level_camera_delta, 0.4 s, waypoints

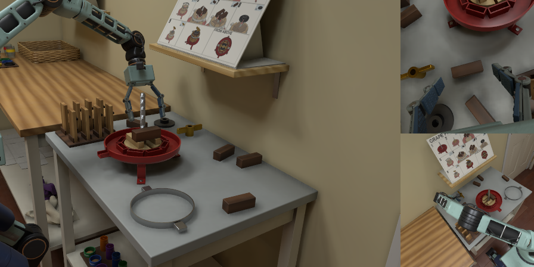R -169 472 1333, 25 86 -44, -87 -1 -50, 108. Base. Camera 550, 2 37 93, 100 -5 0

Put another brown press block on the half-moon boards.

R513547479501499500500 B500500500
